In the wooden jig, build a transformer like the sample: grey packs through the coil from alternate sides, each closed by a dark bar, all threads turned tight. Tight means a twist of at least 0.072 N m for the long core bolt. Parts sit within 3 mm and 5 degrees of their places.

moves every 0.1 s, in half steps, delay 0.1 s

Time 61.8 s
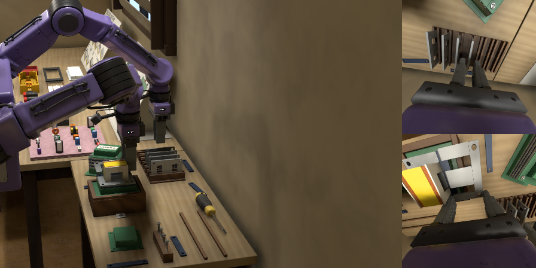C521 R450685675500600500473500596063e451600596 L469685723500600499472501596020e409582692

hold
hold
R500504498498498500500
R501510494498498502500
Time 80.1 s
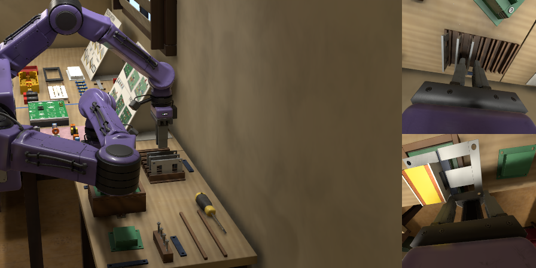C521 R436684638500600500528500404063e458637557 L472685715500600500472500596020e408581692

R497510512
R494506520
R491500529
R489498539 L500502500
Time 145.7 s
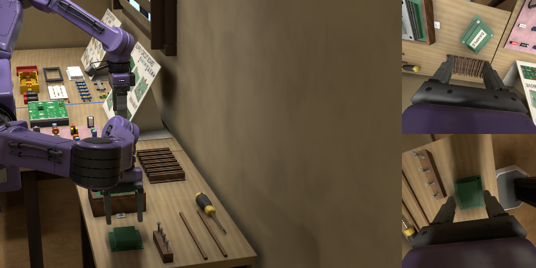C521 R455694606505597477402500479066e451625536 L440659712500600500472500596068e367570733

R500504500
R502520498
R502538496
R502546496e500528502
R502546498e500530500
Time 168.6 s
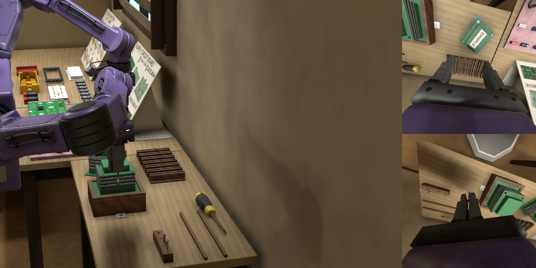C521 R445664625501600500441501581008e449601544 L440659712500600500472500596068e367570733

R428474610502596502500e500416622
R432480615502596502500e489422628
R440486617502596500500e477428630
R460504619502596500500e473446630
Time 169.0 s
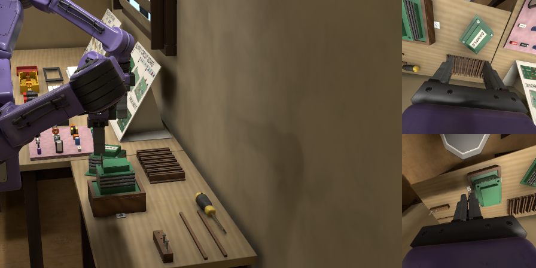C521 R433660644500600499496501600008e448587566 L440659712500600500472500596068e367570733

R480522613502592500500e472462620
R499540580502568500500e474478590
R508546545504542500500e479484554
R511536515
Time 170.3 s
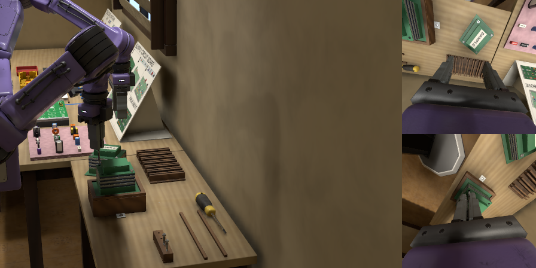C521 R430667662500600500548500588008e443581585 L440659712500600500472500596068e367570733

R498508502
R498512500
R500512500500502498500
R500512500
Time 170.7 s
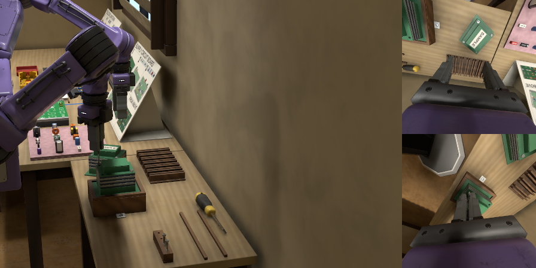C521 R430669662500600500548500588008e443582585 L440659712500600500472500596068e367570733

R500512500
R500508500500500500500
hold
hold
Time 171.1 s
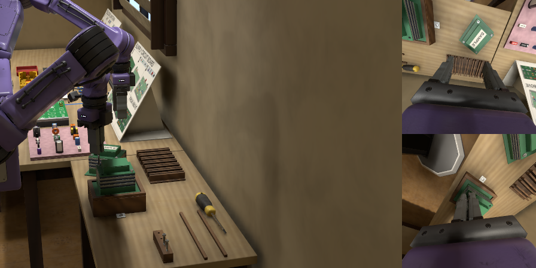C521 R430670662500600500548500588008e443582586 L440659712500600500472500596068e367570733

hold
R498518500
R498532500
R498532500
hold
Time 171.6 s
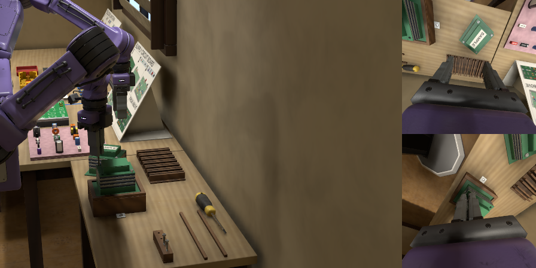C521 R430674662500600500548500588008e443583588 L440659712500600500472500596068e367570733

R500504500
hold
hold
R500510500e506510503
R500522500e509514507
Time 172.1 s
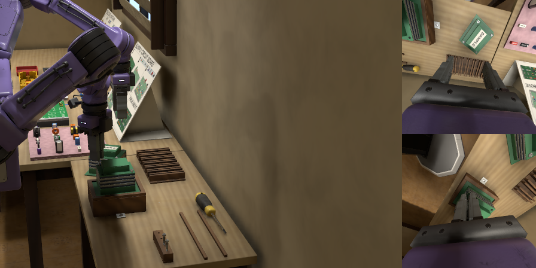C521 R430675662500600500548500588008e444583588 L440659712500600500472500596068e367570733

R500524500
R500520500
hold
hold
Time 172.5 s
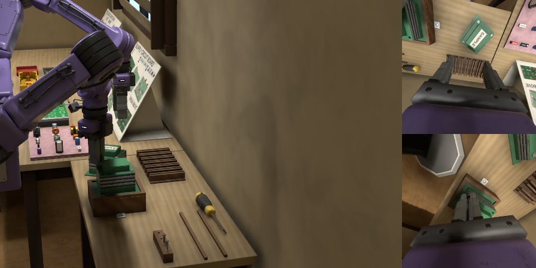C521 R430679662500600500548500588008e445585589 L440659712500600500472500596068e367570733

hold
hold
R500500500500500500510
hold
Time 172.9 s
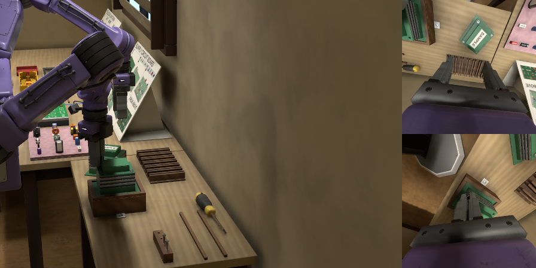C521 R430679662500600500548500588009e445585589 L440659712500600500472500596068e367570733

hold
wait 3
R500474500
R504452494
R521436470e495480445
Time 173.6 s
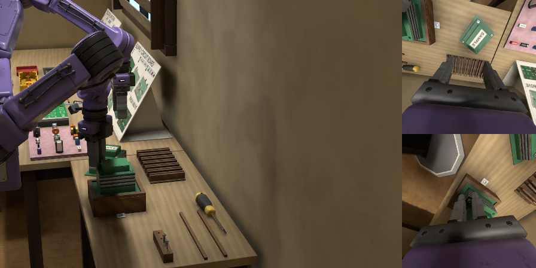C521 R430677662500600500548500588018e444583588 L440659712500600500472500596068e367570733

R539442439e501486416
R558458415e507496396
R569478400e508504388
R571494394e506516388
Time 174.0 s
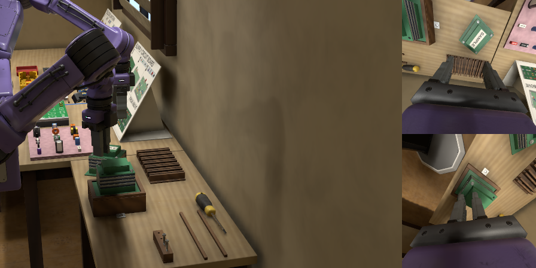C521 R437668652500600501548499588018e445582571 L440659712500600500472500596068e367570733

R571504394e502524388
R571510394e497530391
R571514394e491534395
R574518392e486538400
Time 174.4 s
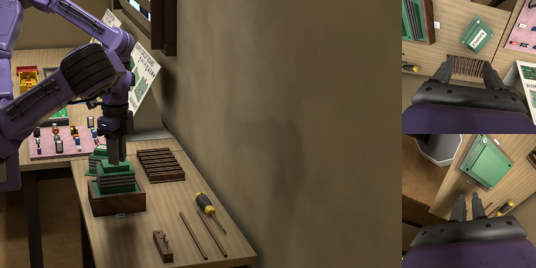C521 R450668634500600501548499588018e445587551 L440659712500600500472500596068e367570733

R572522392e482544406
R571526394e479546412
R571530396e479552418
R571534396e478554428
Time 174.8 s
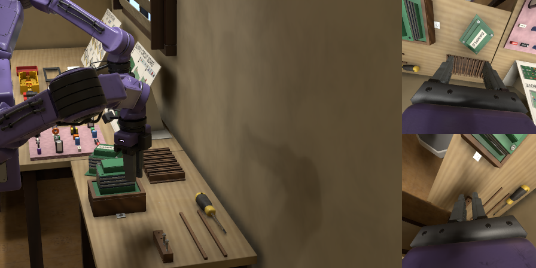C521 R463672615500600501548499588018e441595535 L440659712500600500472500596068e367570733

R569542398e478556434
R565552403
R560562413
R542566437
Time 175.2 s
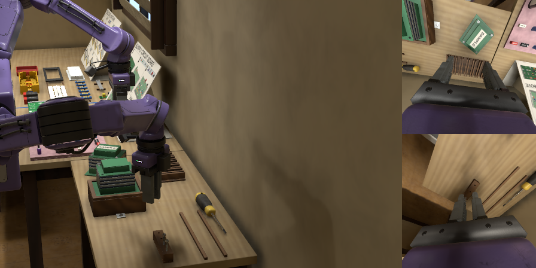C521 R475679598500600501548499588018e438605524 L440659712500600500472500596068e367570733

R523562464
R507542487
R502520496
hold
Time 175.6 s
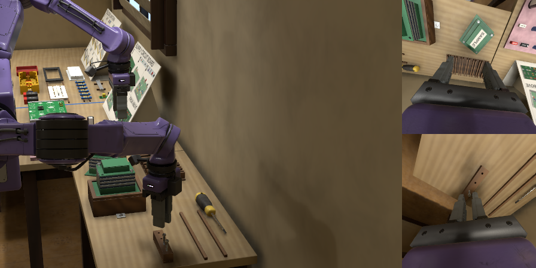C521 R479688592500600500548500588018e438608523 L440659712500600500472500596068e367570733

hold
hold
hold
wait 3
R500516500
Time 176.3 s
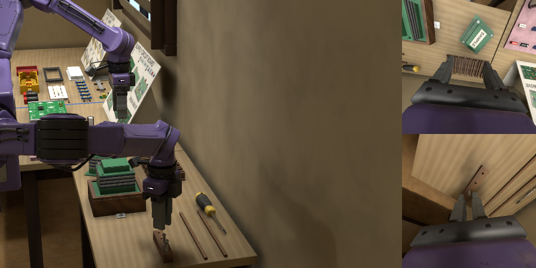C521 R479689592500600500548500588018e438608523 L440659712500600500472500596068e367570733

R500532502
R500536502e510514505
R500528502
R500516500
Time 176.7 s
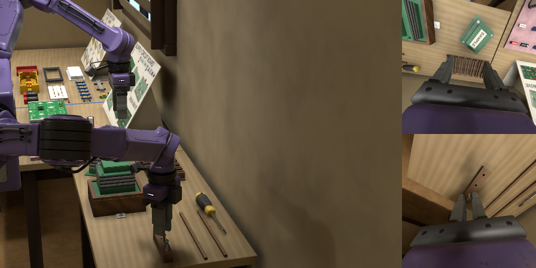C521 R479694592500600500548500588018e439609524 L440659712500600500472500596068e367570733

hold
hold
hold
R500500500500502500482
hold
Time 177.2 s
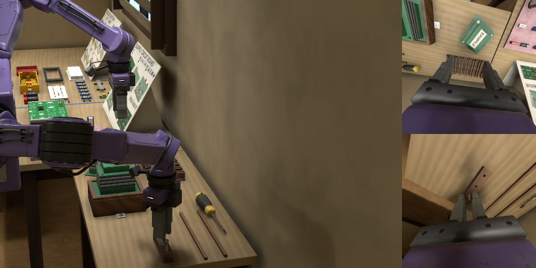C521 R479695592500600500548500588018e440610524 L440659712500600500472500596068e367570733

hold
hold
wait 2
R500480500
R500460500
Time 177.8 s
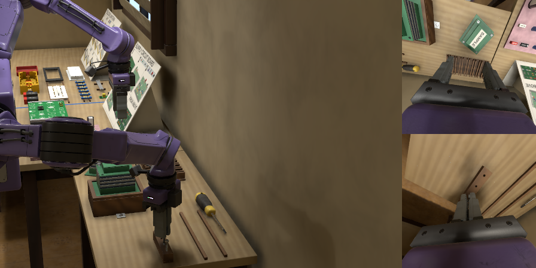C521 R479695592500600500549500587008e440610524 L440659712500600500472500596068e367570733

R500440500
R496432504500496500500
R482424519500476500500e490480499
R467422539500454502500e497476508
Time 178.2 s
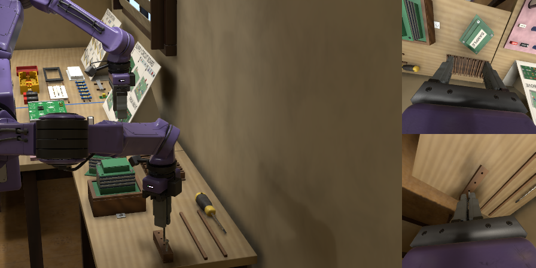C521 R479685593501600500548499588008e437606523 L440659712500600500472500596068e367570733

R451428562498438502500e510472523
R439436577498430500500
R430446586500428500500
R428452588500426502500
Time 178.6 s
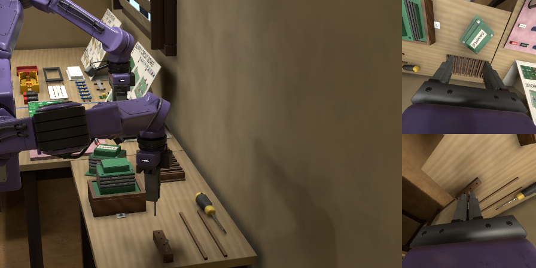C521 R470672603501600500513500599008e439600528 L440659712500600500472500596068e367570733

R426458590500426502500e527466559
R424462590500426502500e529470565
R422466594502426502500e528472569
R424470594502426502500e528474577
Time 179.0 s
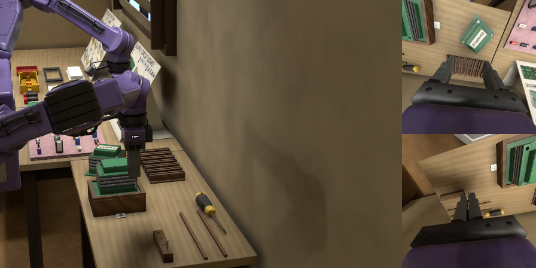C521 R457665619501600499468501595008e444594539 L440659712500600500472500596068e367570733

R424474596502426502500e527478585
R424482596502428500500e526484591
R424496594502428500500e528494595
R428514586502432500500e528506595
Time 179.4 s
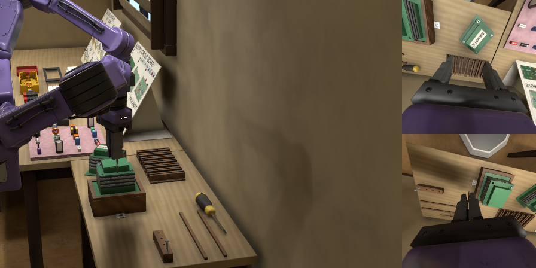C521 R443660635501600499430501572008e448590555 L440659712500600500472500596068e367570733

R451532562502450502500e526518570
R473542534502470502500e520526542
R491534511
hold
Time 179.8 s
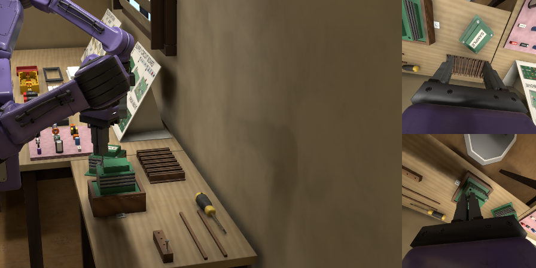C521 R435665645500600500413500549008e452594565 L440659712500600500472500596068e367570733

R500506498
R500502500
hold
hold
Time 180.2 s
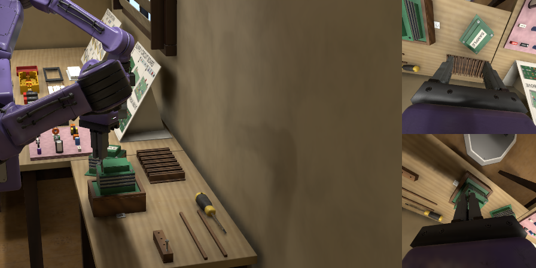C521 R435667645500600500412500548008e452594565 L440659712500600500472500596068e367570733

hold
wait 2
R500506500
R500512500
R500518500
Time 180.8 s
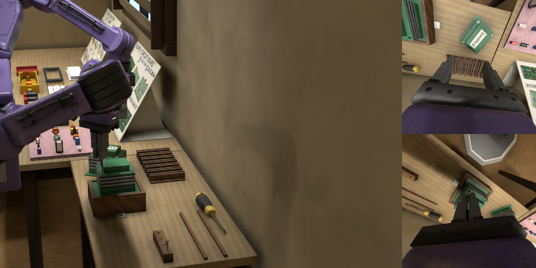C521 R435668645500600500413500548008e452594565 L440659712500600500472500596068e367570733

R500516500
R500512498
hold
hold
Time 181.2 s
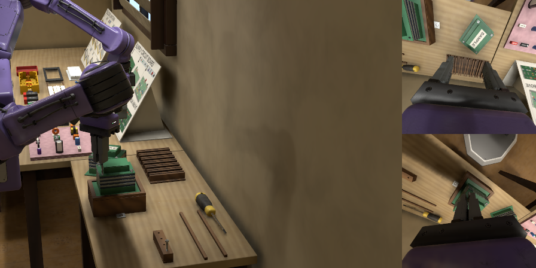C521 R435670645500600500412500548008e453595565 L440659712500600500472500596068e367570733

hold
R500516500
R500532502
R498532500
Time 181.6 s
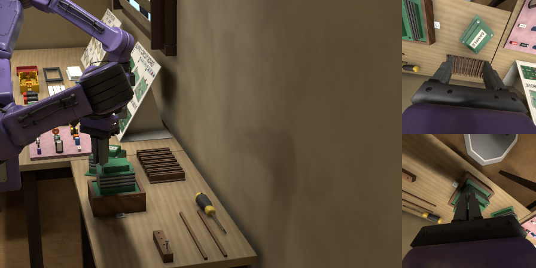C521 R435673645500600500413500548008e453596566 L440659712500600500472500596068e367570733

hold
R500504500
Re502506500
hold
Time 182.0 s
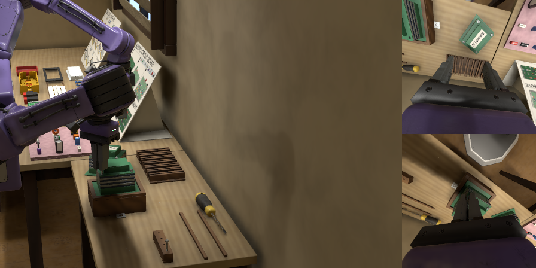C521 R435675645500600500412500548008e454597566 L440659712500600500472500596068e367570733

hold
hold
R500510500
R500520500
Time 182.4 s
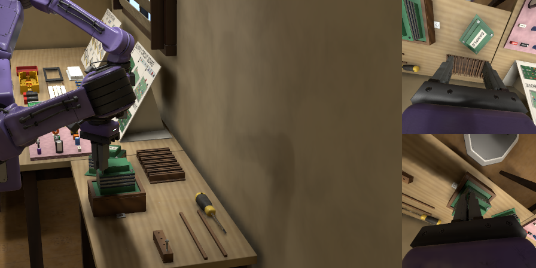C521 R435675645500600500413500548008e454598566 L440659712500600500472500596068e367570733

R498524500
R500520500
R500512500
hold
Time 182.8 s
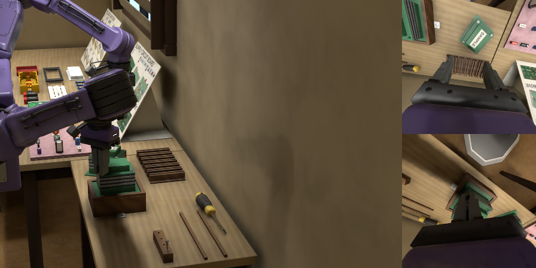C521 R435679645500600500413500548008e455599567 L440659712500600500472500596068e367570733

hold
hold
R500500500500500500510
hold
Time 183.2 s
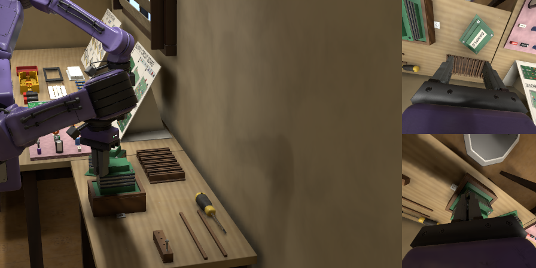C521 R435679645500600500413500548018e455599567 L440659712500600500472500596068e367570733

hold
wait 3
R500474498500498500500e497492494
R504450494500490500500e492484481
R523438470500462498500e492496449
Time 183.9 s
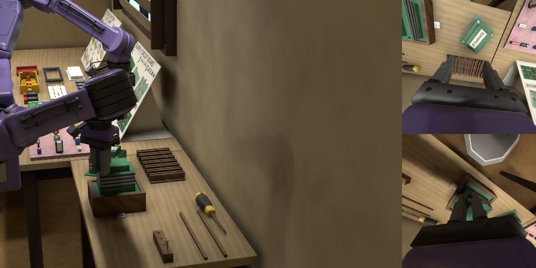C521 R435675645500600500412500547018e454598566 L440659712500600500472500596068e367570733

R545446440500428500500e493520415
R566466413500406500500e491546391
R577486400498396500500e486560384
R581500395498394500500e478568388
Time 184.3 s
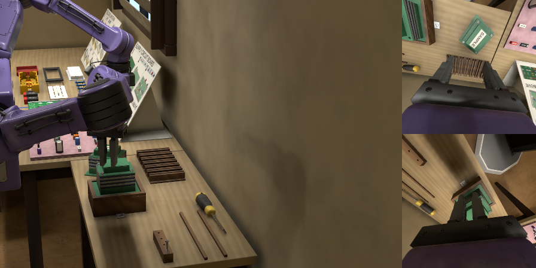C521 R445668633500600501400500500018e453604549 L440659712500600500472500596068e367570733

R581510395498392500500e469568393
R579516396498392500500e464566407
R579520396498392498500e457564412
R581526395498394498500
